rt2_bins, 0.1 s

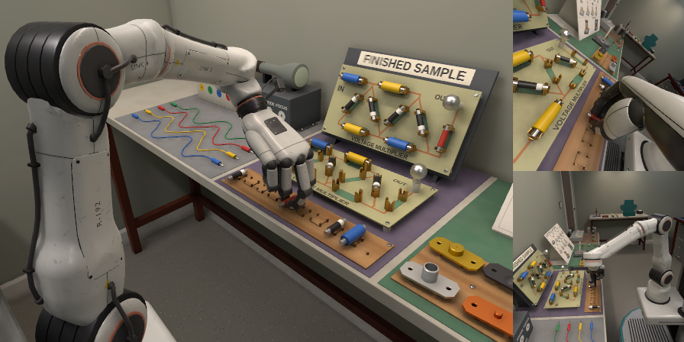R 507 83 10, -1 -3 -100, 3 -100 3, 11, tips 21 53 176, 34 85 178, 9 86 178, -14 57 93, -30 56 84. Base. Camera 29 -460 483, 51 71 -49, 79 -61 -5

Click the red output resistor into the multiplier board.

0 128 128 129 128 128 128 255 128 128 128 128 128 128 128 129 128 128 128 128 128 128 128 128 128 128
